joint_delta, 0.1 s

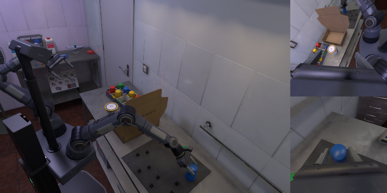R joints 42 41 -21 68 129 -16 65, 403 -810 1005, 18 -72 -67, -97 -24 0, 64. L joints -37 -32 -12 100 8 83 106, 257 174 1370, 32 -68 -66, -92 -5 -40, 110. Torso joints 587. Base. Camera -342 -935 1982, 68 47 -57, 60 -80 6

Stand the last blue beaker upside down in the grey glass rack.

R501511495494498507507500 B500500500
